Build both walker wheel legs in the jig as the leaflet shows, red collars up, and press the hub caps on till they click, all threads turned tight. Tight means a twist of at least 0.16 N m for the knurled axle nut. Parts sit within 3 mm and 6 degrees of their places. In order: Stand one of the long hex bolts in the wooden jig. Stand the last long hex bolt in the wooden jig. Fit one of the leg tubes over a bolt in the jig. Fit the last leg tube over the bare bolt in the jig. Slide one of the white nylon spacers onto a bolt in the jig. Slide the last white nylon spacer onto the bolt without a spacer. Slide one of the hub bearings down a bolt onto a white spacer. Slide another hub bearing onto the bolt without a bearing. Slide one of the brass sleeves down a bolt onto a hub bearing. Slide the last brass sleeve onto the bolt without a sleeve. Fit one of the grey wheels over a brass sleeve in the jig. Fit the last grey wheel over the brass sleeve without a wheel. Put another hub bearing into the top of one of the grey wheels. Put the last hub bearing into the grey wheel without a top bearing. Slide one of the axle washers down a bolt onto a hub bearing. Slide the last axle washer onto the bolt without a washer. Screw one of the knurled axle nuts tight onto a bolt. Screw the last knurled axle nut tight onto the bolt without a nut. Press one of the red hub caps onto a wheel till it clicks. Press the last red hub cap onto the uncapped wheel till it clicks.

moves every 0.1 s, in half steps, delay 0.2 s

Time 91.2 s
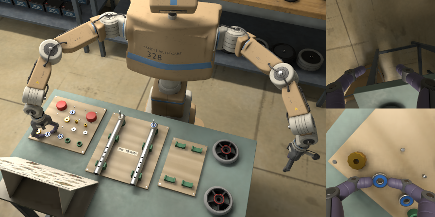C554 R365835458500600500588500547024t500479630i500519631e386740503 L640815410500600500454500411056t500537646i500464647e621731461

R501476504i500495499
R503452503t500504499
R523440505t500505499i500494498
R547442509t500506498i500493497
R577452514i500492496
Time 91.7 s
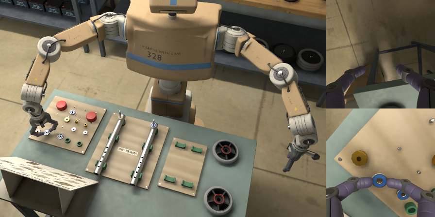C554 R366829458500600500588500547022t500479630i500517630e385738504 L640815410500600500454500411056t500537646i500464647e621731461

R597460518
R606468519
R609468518e507470496
R608470519e514468485
R610468520e518466479
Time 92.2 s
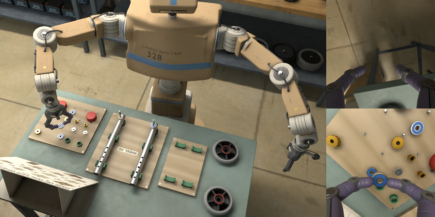C554 R387819461499600499588501547021t500479630i500517631e381731511 L640815410500600500454500411056t500537646i500464647e621731461

R609468518e524468471
R609470518e528470465
R609470518e538468457
R609470518e546462455
R608470519e550464454
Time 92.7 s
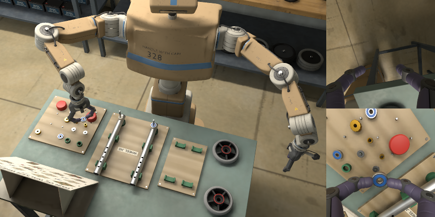C554 R415811465499600499588501547021t500479630i500517631e385723507 L640815410500600500454500411056t500537646i500464647e621731461

R608474520e555472452
R609480518e562480447
R608488519e568488445
R592494517501500497500e562494454
R572500514e551500464
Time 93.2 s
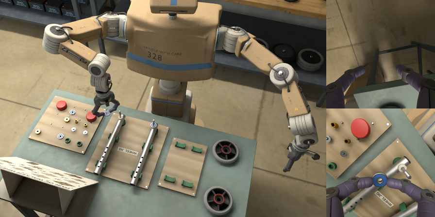C554 R443805469499600500588501547021t500479630i500517631e399715495 L640815410500600500454500411056t500537646i500464647e621732461

R539500508e530500482
R515500506
hold
hold
hold
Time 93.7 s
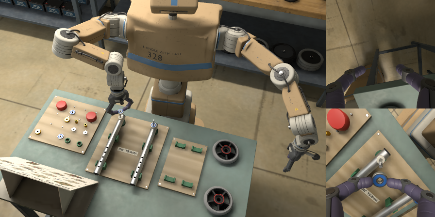C554 R455805471499600500588500547021t500479630i500517631e410713487 L640815410500600500454500411056t500537646i500464647e621731461

hold
hold
R496498501
hold
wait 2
R493502517
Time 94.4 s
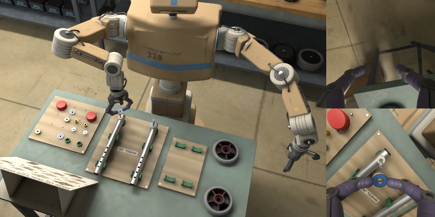C554 R455806471500600500588500547021t500479630i500517631e409713487 L640815410500600500454500411056t500537646i500464647e621731461

R489506529
R488510527
R493512517
R498516507
R499520503
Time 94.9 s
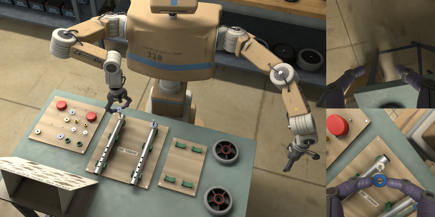C554 R453807475500600500588500547021t500479630i500517631e407714488 L640815410500600500454500411056t500537646i500464647e621731461

R499534503
R499546503
R499548503
R499544503
R499526503
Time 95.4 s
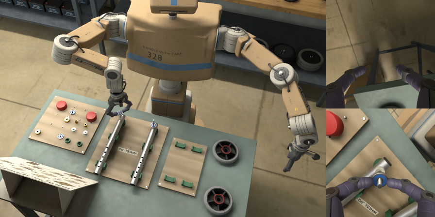C554 R454816475500600500588500547021t500479630i500517631e408720486 L640815410500600500454500411056t500537646i500464647e621731461

R499508503
Rt500506497i500491497
hold
hold
Rt500504498i500495498
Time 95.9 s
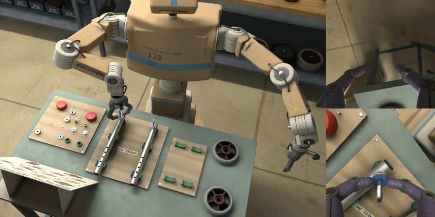C554 R454821475500600500588500547021t500479630i500517631e408725484 L640815410500600500454500411056t500537646i500464647e621731461

R499498503500498500500t500501500i500500499
Rt500498500i500502500
R499494503t500495500i500504500
R499474503500510500500t500492500i500509500
R499450503500524500500t500495500
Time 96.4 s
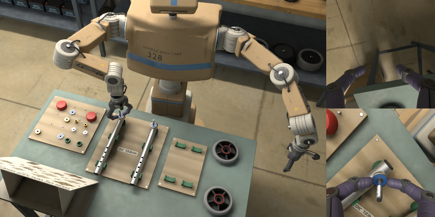C554 R454821475500600500588500548023t500479630i500518631e408725484 L640815410500600500454500411056t500537646i500464647e621731461

R499434503500534500500e493452517
R494432502500536500500i500502500e492450522
R482446502500536500500
R465468503500536500500t500501500
R446488503500538500500
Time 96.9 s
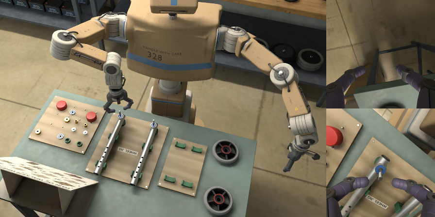C554 R453808475500600500597500525037t500473630i500526631e407716488 L640815410500600500454500411056t500537646i500464647e621731461

R434502503500538500500
R429512503500538500500
R431518502500536500500
R434524503500536500500
R434528505500536500500
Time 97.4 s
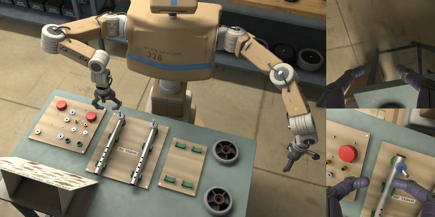C554 R438807475500600500600500492036t500474630i500526631e395716497 L640815410500600500454500411056t500537646i500464647e621731461

R434530503500538500500e465522535
R434530503501538502500
R435530501499538503500
R435530503498538501500
R435530503498538501500
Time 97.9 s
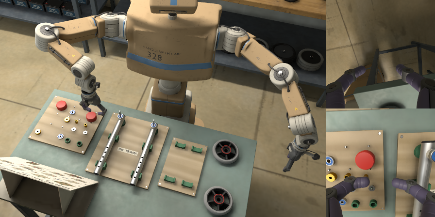C554 R422815475500600501592500460036t500474630i500526631e385723506 L640815410500600500454500411056t500537646i500464647e621732461

R435530503500538500500
R435530503501536502500
R437530502501536502500
R444526504498532501500
R453522503498528501500
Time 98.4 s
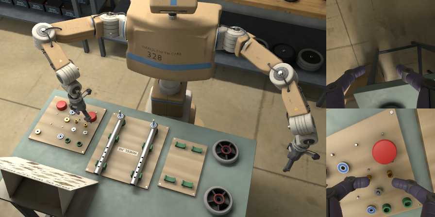C554 R405823475500600501573500432036t500474630i500526631e379730515 L640815410500600500454500411056t500537646i500464647e621732461

R472510503498516501500
hold
R499498503
hold
R501500502t500505500i500495500
